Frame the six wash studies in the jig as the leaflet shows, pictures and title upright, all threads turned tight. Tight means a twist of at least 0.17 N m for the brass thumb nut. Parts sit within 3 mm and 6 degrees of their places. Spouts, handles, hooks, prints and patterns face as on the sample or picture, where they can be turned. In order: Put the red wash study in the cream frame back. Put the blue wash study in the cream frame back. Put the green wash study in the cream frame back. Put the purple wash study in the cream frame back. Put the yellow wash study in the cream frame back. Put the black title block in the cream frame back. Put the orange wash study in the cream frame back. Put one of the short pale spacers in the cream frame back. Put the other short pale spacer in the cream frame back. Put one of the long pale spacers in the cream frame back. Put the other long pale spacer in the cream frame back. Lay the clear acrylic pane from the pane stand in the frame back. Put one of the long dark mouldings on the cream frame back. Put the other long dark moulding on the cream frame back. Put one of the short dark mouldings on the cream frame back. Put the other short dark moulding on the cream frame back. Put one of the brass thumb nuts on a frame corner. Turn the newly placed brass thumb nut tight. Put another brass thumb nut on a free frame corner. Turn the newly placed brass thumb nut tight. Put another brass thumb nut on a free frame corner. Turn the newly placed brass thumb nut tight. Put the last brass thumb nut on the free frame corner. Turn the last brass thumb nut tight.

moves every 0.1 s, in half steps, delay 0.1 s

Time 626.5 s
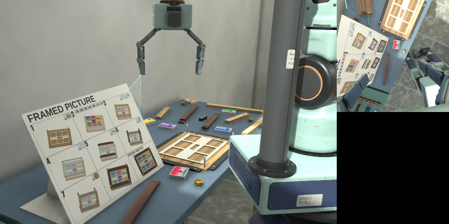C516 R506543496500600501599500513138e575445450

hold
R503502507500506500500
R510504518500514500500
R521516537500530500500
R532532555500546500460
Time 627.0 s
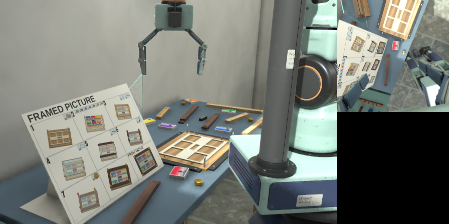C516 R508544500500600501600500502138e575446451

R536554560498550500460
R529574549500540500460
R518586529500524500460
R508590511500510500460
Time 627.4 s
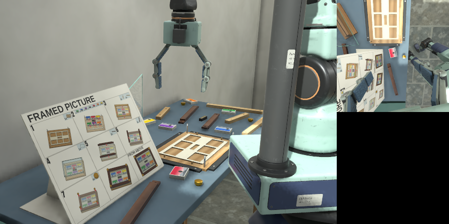C516 R514560511500600499596499472105e570447459

R502590502502504500460
R500590498502500502472
R500592498
R500590500
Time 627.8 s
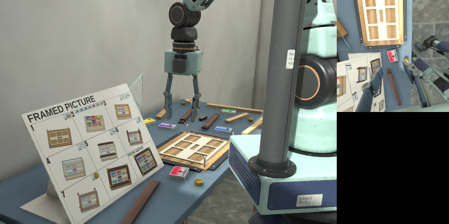C516 R515580511500600500596500471063e563451469

R498592498
R498590498
R500586500
R500574500
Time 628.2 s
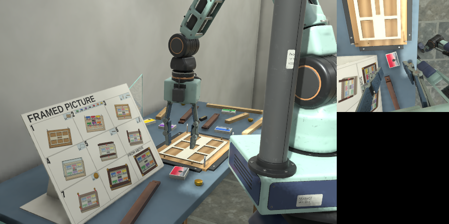C516 R514600511500600500596500471063e554458480

R500556498
R500536500
R500518500
hold
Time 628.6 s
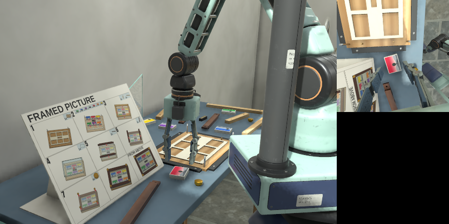C516 R514609511500600500596500471063e548463485

hold
R500500500
R500508500
R500516500
R500530500
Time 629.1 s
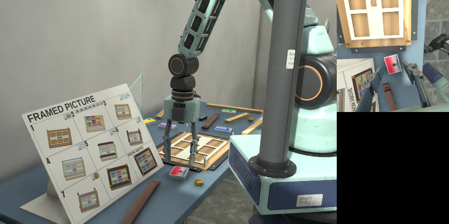C516 R514610511500600500596500471063e547464485

R500538500
R500532500
R500520502
R500510500
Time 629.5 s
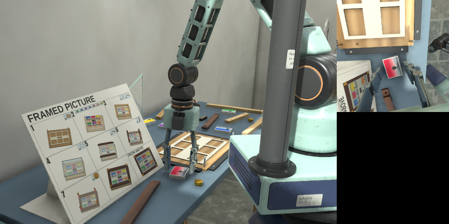C516 R514617511500600500596500472063e543468489

hold
hold
R500500500500502500472
hold
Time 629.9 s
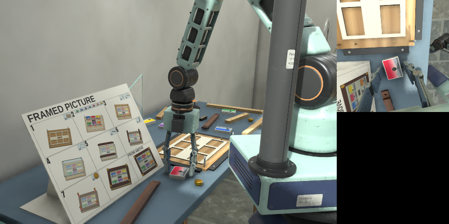C516 R514618511500600500596500471063e543468489

hold
hold
hold
hold
